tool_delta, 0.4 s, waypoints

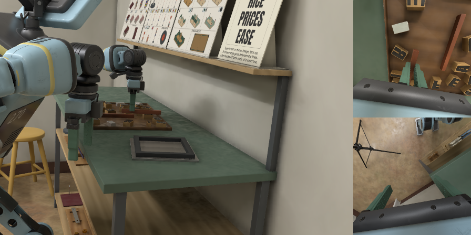R -202 291 904, 0 100 0, 5 0 100, 110. L -157 335 1626, 0 100 0, -14 0 99, 11. Base. Camera 410, 2 22 98, 100 -8 0

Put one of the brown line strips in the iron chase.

R500500500 L462388500500500554489 B500500500
